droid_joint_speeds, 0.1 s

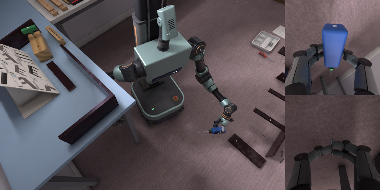R joints -54 39 94 35 -38 -96, 77 -444 95, 3 0 -100, -19 98 -1, 1, tips 0 -10 129, 12 8 130, -12 8 130. L joints 11 17 76 41 -71 149, 546 280 218, 31 -36 -88, 85 -30 43, 35, tips 0 27 145, 12 -25 146, -12 -26 146. Torso joints 211. Base. Camera 652 -376 1513, -47 16 -87, 42 90 -6

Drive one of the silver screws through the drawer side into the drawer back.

[0.00, 0.00, -0.01, 0.01, 0.00, -0.01, 1.00, 0.000, 0.000, 0.000, 0.000, 0.000, 0.000, 0.000, 0.000, 0.000, 0.00, 0.00, 0.01, 0.00, 0.00, 0.01, 0.84, 0.000, 0.000, 0.000, 0.000, 0.000, 0.000, 0.000, 0.000, 0.000, 0.000, -0.004, -0.018, -0.35]
